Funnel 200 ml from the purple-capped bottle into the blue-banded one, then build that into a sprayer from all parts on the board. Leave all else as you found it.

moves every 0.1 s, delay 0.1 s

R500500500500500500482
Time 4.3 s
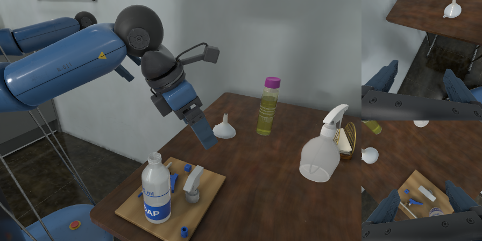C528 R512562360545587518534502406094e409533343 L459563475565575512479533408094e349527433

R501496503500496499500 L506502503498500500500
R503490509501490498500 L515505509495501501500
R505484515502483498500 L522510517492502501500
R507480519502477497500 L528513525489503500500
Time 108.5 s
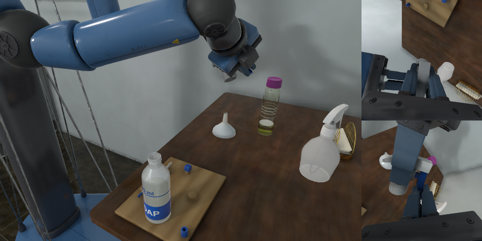C528 R542537390548557566562424520009e435515359 L530538394527574439538550578021e447532453

hold
hold
hold
R500500500500500500500
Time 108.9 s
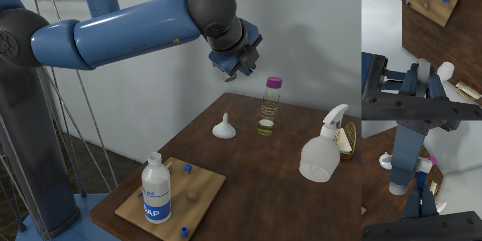C528 R542536390548557566562424521009e435515359 L530538394527574439538550578021e447532453

hold
hold
hold
R500500500
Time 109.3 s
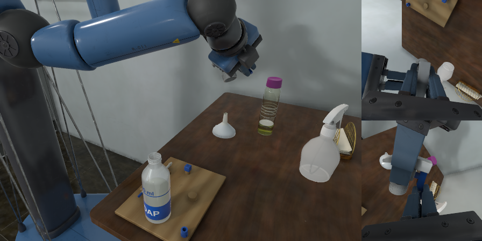C528 R542537390548557566562424520009e435515359 L530538394527574439538550578021e447532453

hold
hold
R500499500
hold
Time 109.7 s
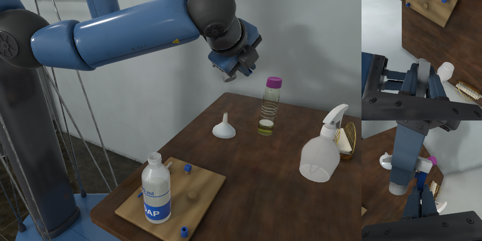C528 R542537390548557566562424520009e435515359 L530538394527574439538550578021e447532453

R500500500500500500513
hold
hold
hold
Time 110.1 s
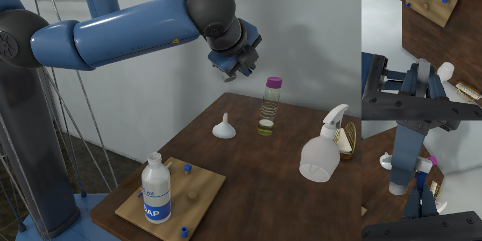C528 R542537390548557566562424520009e435515359 L530538394527574439538550578021e447532453

hold
hold
R499497498
R497493494
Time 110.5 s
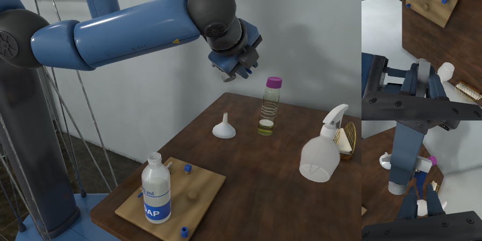C528 R542537390548557566562424520022e435515359 L530538394527574439538550578021e447532453

R494490489
R490488486500500499500
R488495488500502502518
R488510492500506508500
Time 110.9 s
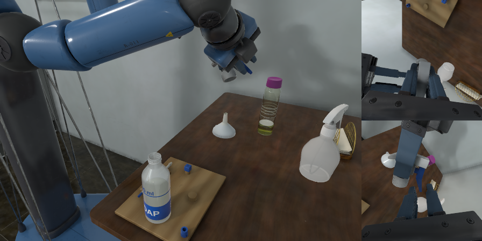C528 R538533385549557566562424520022e433516357 L530538394527574439538551578021e447532453

R485526495500509514500
R480538496501513519500
R477544495501516522500 L502500500501502497500
R476544494500516522500 L505499500502506491500
